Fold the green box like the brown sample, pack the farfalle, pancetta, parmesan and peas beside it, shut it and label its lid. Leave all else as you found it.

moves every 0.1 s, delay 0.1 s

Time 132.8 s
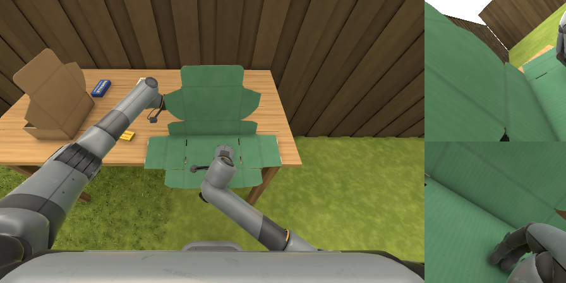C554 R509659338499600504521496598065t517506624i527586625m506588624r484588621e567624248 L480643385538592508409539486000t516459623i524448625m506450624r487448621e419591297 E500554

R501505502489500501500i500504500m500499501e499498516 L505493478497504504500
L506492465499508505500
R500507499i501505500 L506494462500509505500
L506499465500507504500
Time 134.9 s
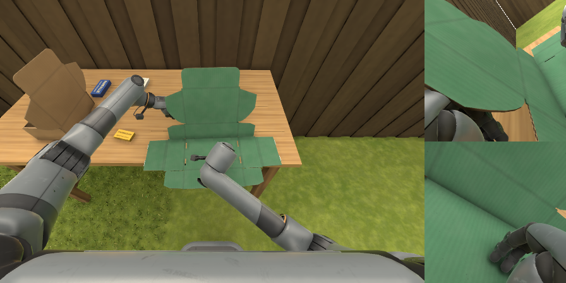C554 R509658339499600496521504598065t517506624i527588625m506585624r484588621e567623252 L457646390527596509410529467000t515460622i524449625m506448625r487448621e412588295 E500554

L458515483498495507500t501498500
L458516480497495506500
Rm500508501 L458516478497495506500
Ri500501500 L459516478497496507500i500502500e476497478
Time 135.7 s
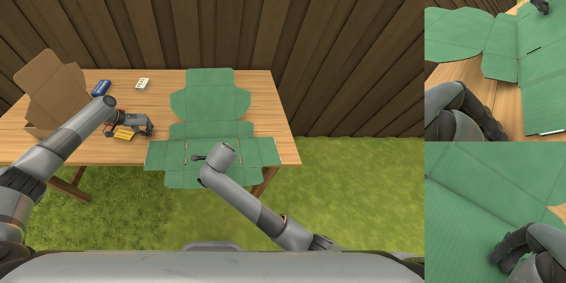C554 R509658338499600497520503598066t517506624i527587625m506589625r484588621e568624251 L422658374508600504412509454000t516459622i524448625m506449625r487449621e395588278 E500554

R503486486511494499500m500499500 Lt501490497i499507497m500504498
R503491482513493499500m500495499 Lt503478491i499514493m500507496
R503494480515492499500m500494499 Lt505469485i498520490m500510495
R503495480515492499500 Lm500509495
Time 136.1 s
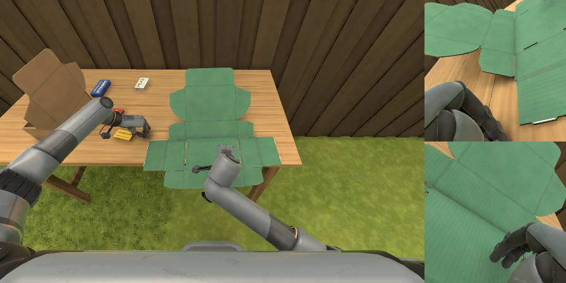C554 R510652332501599514511486598066t517506624i527587625m506590625r484588621e577622242 L421658373508600504412509454000t515456622i524449624m506450624r487449621e394588278 E500554

R504496480515493499500 Lt506474486i499518491
R505498481515494498500t500501500i500499500r500499500e527489480 Lt506473485i498519490
R506500481516497498500t500505500i500497500m500499500e523489481
R508501482517499499500t500503500i500498500m500498500r500498500
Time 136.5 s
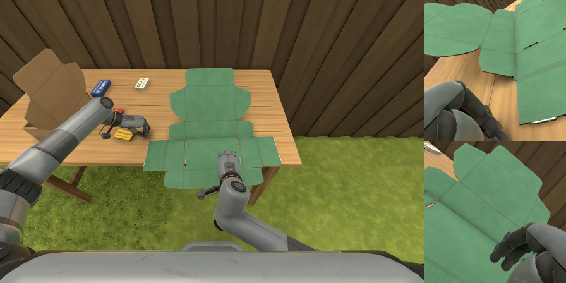C554 R513650323501592539500461592063t517507624i527586625m506587624r484587621e588618233 L421658373508600504412509454000t515454621i524449624m506449624r487449621e394588278 E500554

R509503482517501499500t500505500i500497500
R509504482517501499500t499500500i500499500m500499500r500499500
R510505482517501499500t500501500i500499500r500498500 Lt505478488i499516492m500508496
R510505482518501499500t500505500i500497500m500498500r500498500 Lt504485493i499512495m500505498
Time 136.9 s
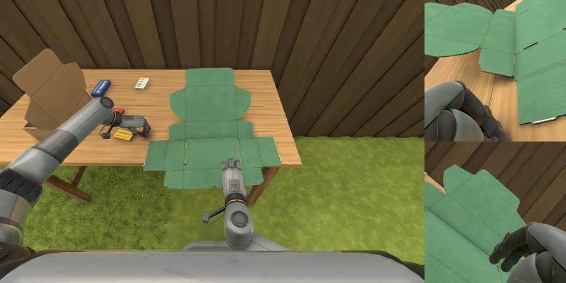C554 R517651316503579561500439579059t517510624i527584625m506586624r484585621e594614226 L421658373508600504412509454000t515454621i524449624m506449624r487449621e395588278 E500554

R509505482518501499500t500501500i500499500m500497500r500498500 Lt502493496i499507497m500503499
R508504484515500500500t500499500m500498500 Lt501500499i500502499m500501500
R505503491508500500500t500498500m500499500 Lt500503500i500501500m500499501
Lt500502500i500500501
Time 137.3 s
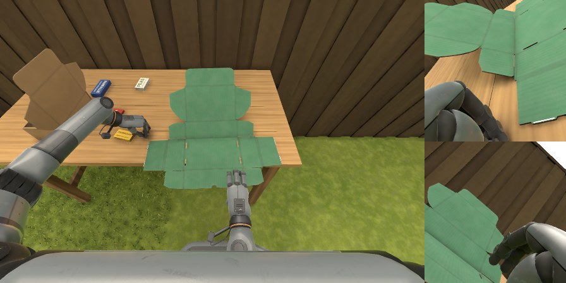C554 R520652310503565576500424565056t517511624i527583625m506584624r484584621e597612225 L421658373508600504412509454000t515457621i524448625m506449624r487449621e394588278 E500554

Lt500501500
hold
R500500501500500500500
Rt500501500i500499500m500499500r500499500 Lt501492497i500505497m500501499
R501507500502499500500t500502500r500498500 Lt503479491i499513494m500505497
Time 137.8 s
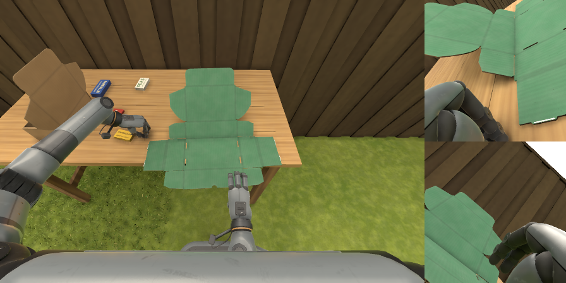C554 R520652310503564577500423564056t517511624i527583625m506583624r484583621e597612225 L421658373508600504412509454000t516458621i524449625m506450624r487449621e394588278 E500554

R502516500506498500500t500501500r500499500 Lt505470485i499519490m500508495
R503522501508497500500t500501500i500499500r500496500
R503523501508497500500t500510499i500494500m500497500r501494500 Lm500509495
R502517504506498500500t500503500i500497500r500497500
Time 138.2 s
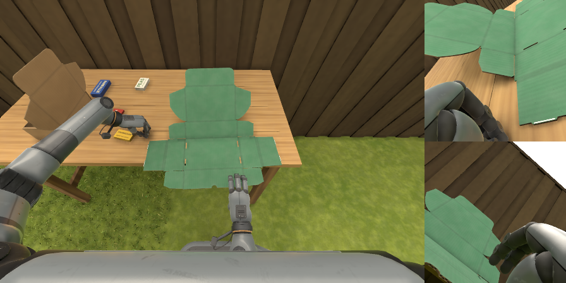C554 R521660310501556583498417556051t517514624i527581625m506582625r485579621e595614229 L421658373508600504412509454000t515454620i524449624m506449624r487449621e394588278 E500554

R500508509t500504500i500495500m500495500r500496500
R499502512t500503500i500495500m500495500r500496500 Lt506474487m500510495
R500501513500500500500m500495500r500495500 Lt506476487i499518491m500509495
R500502512t500504500i500495500m500495500r500495500 Lt504483491i499513494m500506497
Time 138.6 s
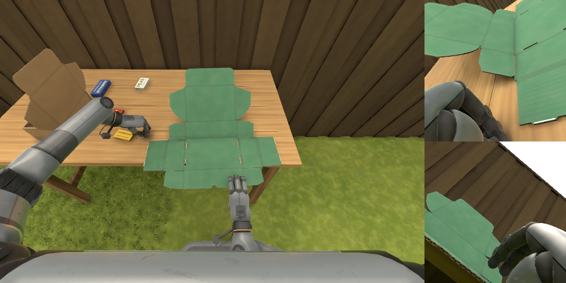C554 R521662314500554584498416554041t517518623i526575625m506577625r485575621e594615232 L421658373508600504412509454000t515453621i524449624m506449624r487449621e394588278 E500554

R499502512t500503500i500495500m500495500r500495500 Lt503490495i499509496m500504498
R499501513t500503500i500495500m500495500r500495500 Lt501498498i500504499m500501500
R499501513501500500500t500503500i500496500m500495500 Lt500505501i500500501m500499501
R500501508t500504500m500496500 Lt500504500
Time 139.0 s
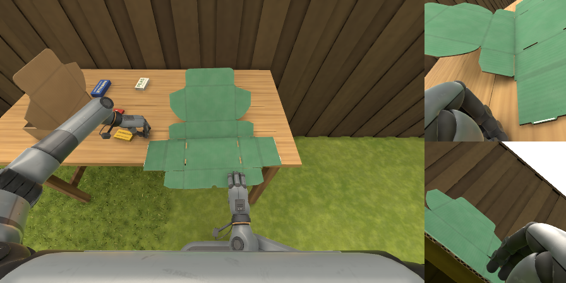C554 R521663319500553585498415553031t517522623i526569625m506571625r485569621e593616235 L421658374508600504412509454000t515456621i524448625m506448625r487449621e394588278 E500554

Rt500501500m500499500 Lt500503500
R500500501t500508498i500495499m500498499
Rt500502500i500497500m500497500r500497500
Rt500503500m500496500
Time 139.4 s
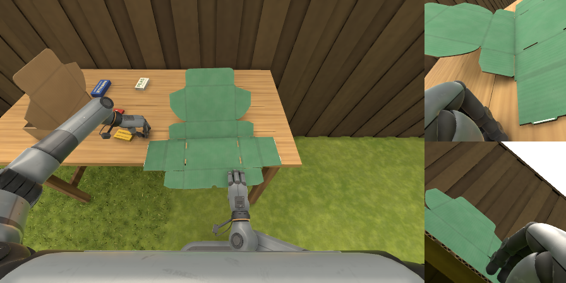C554 R521663321500553585498415553023t517527623i525565624m506568624r486568621e592616235 L421658374508600504412509454000t515459621i524448625m506449625r487449621e394588278 E500554

Rm500500501r500497500
Rt501511497i499494498m500498499
Rt500501500i500499500m500499500 Lt500499501m500499501
Rt500503499i500497499m500498499
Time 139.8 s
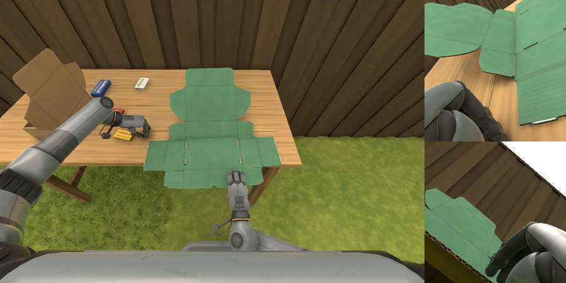C554 R521663321500553585498415553014t517533622i525562624m506565624r486565621e592616235 L421658374508600504412509454000t515459621i524449625m506449625r487449621e394588278 E500554

R500500500t501510497i499493498m500496499r500495500
R500499500t503524491i499485495m500492497r500497500 Li500501500
Rt503526489i499484494m500492497r500495500 Lt500498499i500502499m500501500
Rt502519492i499483493m500492497 Lt502485494i499510495m500504498
